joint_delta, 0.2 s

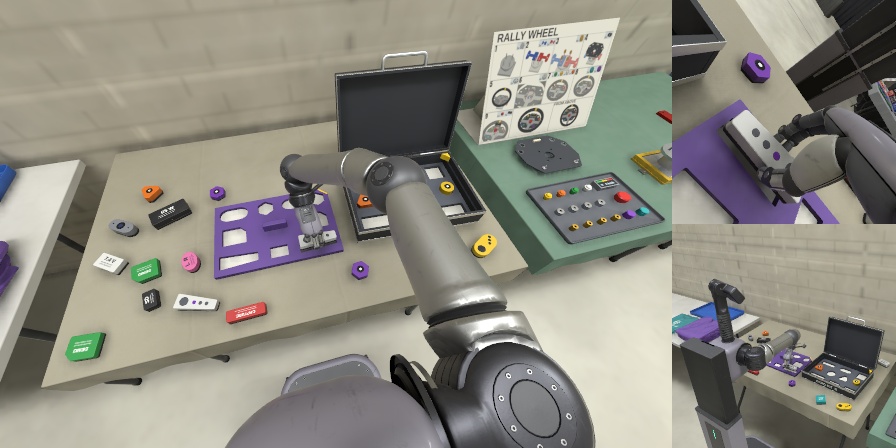R joints 91 7 49 54 -43 -91 -151, 473 -51 46, 0 0 -100, -100 -7 0, 27, tips 13 19 105, 20 58 105, 5 59 105, -8 36 47. Torso joints 745. Base. Head -14 57. Camera 119 -18 664, 52 -13 -84, -25 -97 0

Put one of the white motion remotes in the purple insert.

R482488495472503498507485t502517496i499490498m500492497r500500500 B500500500
